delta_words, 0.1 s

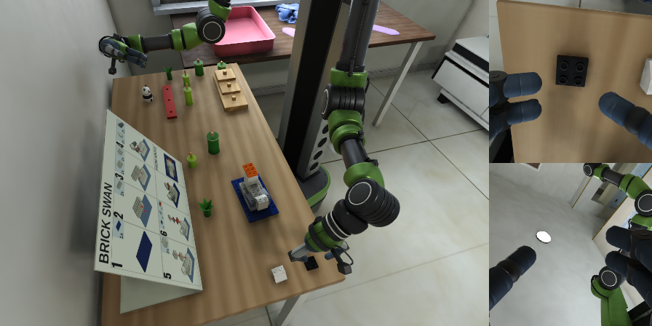R -339 434 789, 69 -13 -71, 63 58 51, 57, tips 0 -38 145, 12 37 146, -12 37 147. L 190 666 262, 1 100 0, -96 1 -28, 42, tips 0 30 129, 12 -29 131, -12 -29 130. Base. Camera 1464, 2 76 65, 100 -2 0

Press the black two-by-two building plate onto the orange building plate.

R right 0 tipaway 0 open 1t500500500i500501500m500500500 L left 1 down 16 close 1t500500500i500501500m500501500 B500500500
